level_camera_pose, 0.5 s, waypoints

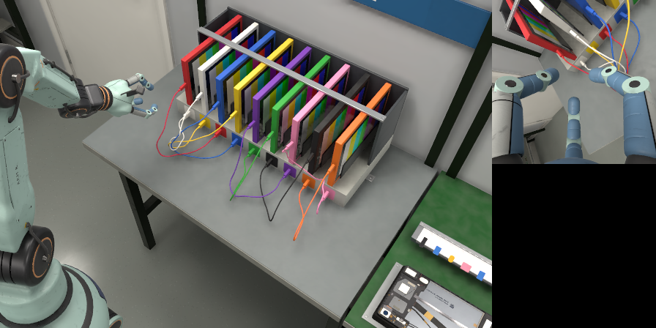R -276 951 971, 52 60 61, -26 79 -56, 44, tips 0 -30 146, 26 15 146, -26 15 146. Base. Camera 1205, -1 79 62, 100 1 0
R431738493552560561474579444044t500500500i500500500m500500500 B500500500

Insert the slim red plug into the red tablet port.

done
